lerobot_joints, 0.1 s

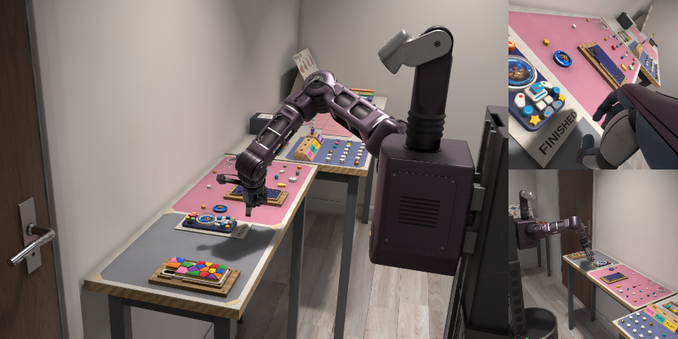R joints 117 43 -147 109 74 -78 146, 463 -311 878, -1 1 -100, 15 -99 -1, 12, tips 15 22 90, 14 56 91, 5 37 63, -8 34 56, -18 33 50. Torso joints 628. Base. Camera 95 993 1500, 25 -91 -34, -96 -27 3
{"j1.pos": 116.8, "j2.pos": 42.8, "j3.pos": -146.5, "j4.pos": 109.2, "j5.pos": 73.5, "j6.pos": -78.1, "j7.pos": 146.2, "grip.pos": 15, "thumb_x.pos": 14.6, "thumb_y.pos": 21.9, "thumb_z.pos": 90.1, "index_x.pos": 14.3, "index_y.pos": 56.2, "index_z.pos": 91.5, "middle_x.pos": 5.4, "middle_y.pos": 36.6, "middle_z.pos": 62.6, "ring_x.pos": -8.1, "ring_y.pos": 33.7, "ring_z.pos": 55.8, "little_x.pos": -18.0, "little_y.pos": 32.8, "little_z.pos": 50.4, "t1.pos": 628.0, "forward.pos": 0.0, "left.pos": 0.0, "turn_left.pos": 0.0}

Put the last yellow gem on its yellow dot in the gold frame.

{"j1.pos": 117.5, "j2.pos": 52.9, "j3.pos": -146.9, "j4.pos": 105.5, "j5.pos": 68.0, "j6.pos": -78.1, "j7.pos": 137.1, "grip.pos": 15, "thumb_x.pos": 14.7, "thumb_y.pos": 21.8, "thumb_z.pos": 90.1, "index_x.pos": 14.2, "index_y.pos": 56.3, "index_z.pos": 91.5, "middle_x.pos": 5.3, "middle_y.pos": 37.1, "middle_z.pos": 62.1, "ring_x.pos": -8.2, "ring_y.pos": 33.7, "ring_z.pos": 55.9, "little_x.pos": -17.8, "little_y.pos": 32.5, "little_z.pos": 50.0, "t1.pos": 628.4, "forward.pos": 0.0, "left.pos": 0.0, "turn_left.pos": 0.0}
